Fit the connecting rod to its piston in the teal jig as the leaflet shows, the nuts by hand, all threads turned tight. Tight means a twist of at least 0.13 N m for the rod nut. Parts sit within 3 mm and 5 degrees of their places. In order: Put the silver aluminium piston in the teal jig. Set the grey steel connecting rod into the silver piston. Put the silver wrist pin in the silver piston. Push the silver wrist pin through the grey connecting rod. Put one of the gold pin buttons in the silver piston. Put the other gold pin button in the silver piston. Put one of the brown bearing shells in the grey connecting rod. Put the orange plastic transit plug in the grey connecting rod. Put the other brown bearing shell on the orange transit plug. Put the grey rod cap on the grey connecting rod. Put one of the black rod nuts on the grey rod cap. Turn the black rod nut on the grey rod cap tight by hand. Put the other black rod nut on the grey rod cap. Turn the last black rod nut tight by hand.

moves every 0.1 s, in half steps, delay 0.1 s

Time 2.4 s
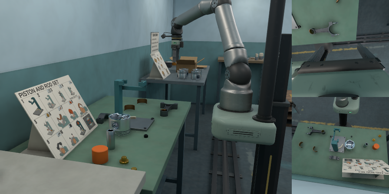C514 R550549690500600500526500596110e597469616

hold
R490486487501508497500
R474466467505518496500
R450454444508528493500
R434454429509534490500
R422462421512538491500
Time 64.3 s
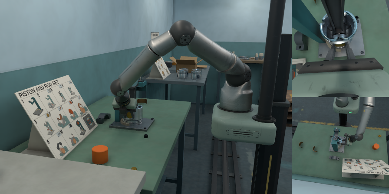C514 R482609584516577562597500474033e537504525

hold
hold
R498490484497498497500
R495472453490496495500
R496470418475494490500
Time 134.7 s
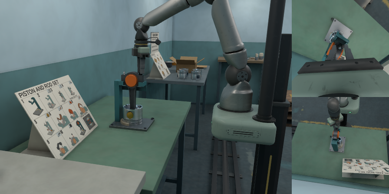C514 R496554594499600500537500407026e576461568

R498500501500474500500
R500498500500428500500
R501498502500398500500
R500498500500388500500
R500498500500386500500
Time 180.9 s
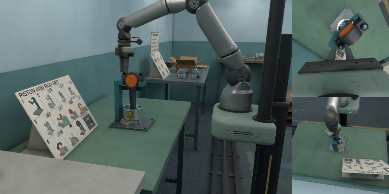C514 R475554600499600499558500419028e557471569

R500470500
R502442506500500500514
R509440535
R517452566500500500530
R523470586
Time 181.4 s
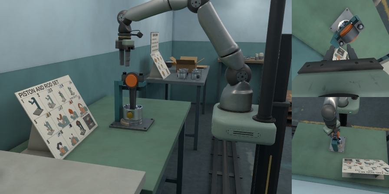C514 R475546601499600499558500419042e559470570

R525484591500500500519
R521494582
R516496564
R511498534
hold
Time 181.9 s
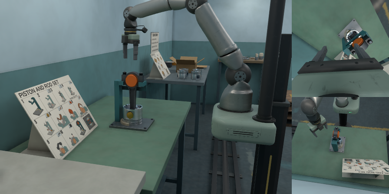C514 R481540625499600499558500418090e559470578

R500500500
hold
hold
hold
hold
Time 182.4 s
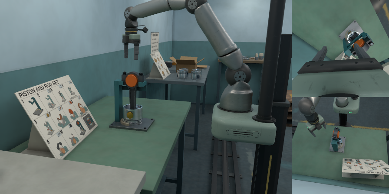C514 R482540627499600499558500418090e559471579

hold
hold
hold
hold
hold
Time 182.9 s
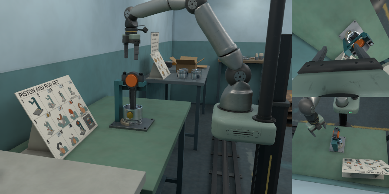C514 R482540627499600499558500418090e559471579

done
